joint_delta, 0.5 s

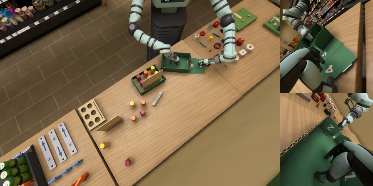R joints 68 30 -62 78 97 -62 -8, 523 20 15, 0 0 -100, 22 98 0, 25, tips 13 14 104, 12 65 105, 5 37 62. L joints 55 43 -34 55 133 -103 -57, 552 248 11, -2 -12 -99, 12 99 -12, 25, tips 13 -14 89, 13 -68 91, 5 -36 63. Torso joints 220. Base. Camera 1104 -209 956, -32 -6 -95, 0 100 -6

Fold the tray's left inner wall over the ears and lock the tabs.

R490493496484494507484499t500499500i501501501m500500500 L508510499519511492525503t500503501i500500500m500500500 T499 B500500500
